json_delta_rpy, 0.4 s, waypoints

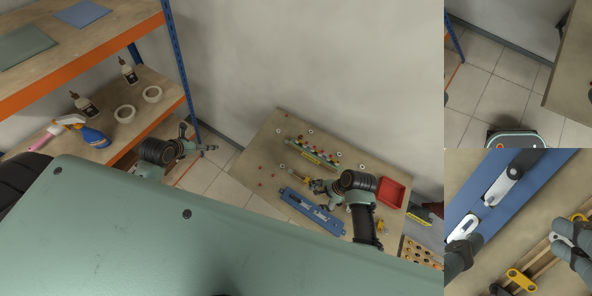R 371 -344 940, -1 2 -100, 89 45 0, 62, tips 0 -40 145, 12 39 147, -12 38 146. L 393 204 1095, 60 -17 -78, -2 -98 20, 126, tips 0 75 145, 12 -74 147, -12 -74 147. Base. Camera 112 18 1687, 44 13 -89, 29 -96 0

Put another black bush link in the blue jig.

{"right": {"position": {"x": 15.6, "y": -73.0, "z": -6.0}, "rotation": {"roll": -0.9, "pitch": -0.2, "yaw": -28.7}, "thumb": {"thumb_x": 0.0, "thumb_y": -0.3, "thumb_z": 0.0}, "index": {"index_x": 0.0, "index_y": -0.3, "index_z": 0.0}, "middle": {"middle_x": 0.0, "middle_y": -0.2, "middle_z": 0.4}}, "left": {"position": {"x": -0.1, "y": -0.1, "z": 0.0}}, "base": {"forward": 0.0, "left": 0.1, "turn_left": 0.0}}
